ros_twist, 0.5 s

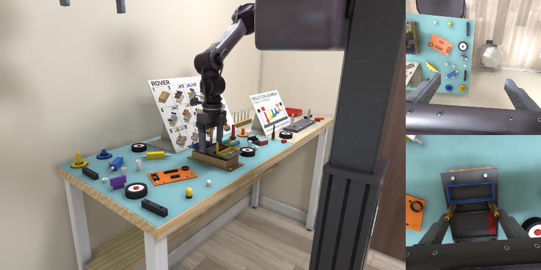R 337 -1 57, 1 0 -100, 0 -100 0, 83. L 343 381 460, 0 0 -100, 0 100 0, 110. Base. Camera -202 695 364, 61 -74 -29, -77 -64 1

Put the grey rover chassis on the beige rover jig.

right_twist: {linear: {x: 0.000, y: -0.001, z: -0.025}, angular: {x: 0.00, y: 0.00, z: 0.00}}
right_gripper: {position: 0.072}
left_twist: {linear: {x: 0.000, y: 0.000, z: 0.000}, angular: {x: 0.00, y: 0.00, z: 0.00}}
left_gripper: {position: 0.110}
cmd_vel: {linear: {x: 0.000, y: 0.000}, angular: {z: 0.000}}
